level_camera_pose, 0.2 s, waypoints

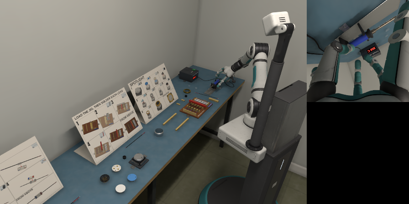R 563 1012 1983, -53 75 39, -63 -66 41, 36, tips 0 -26 147, 111 -36 131, 15 21 147, -15 21 146, -113 -36 129. Base. Camera 1105, 1 53 84, 100 -1 0
R641753746447575539437434541036t500500500i500500500m500500500r500500500l500500500 B500500500

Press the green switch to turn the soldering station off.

R639747747449577539431436535036i503499497
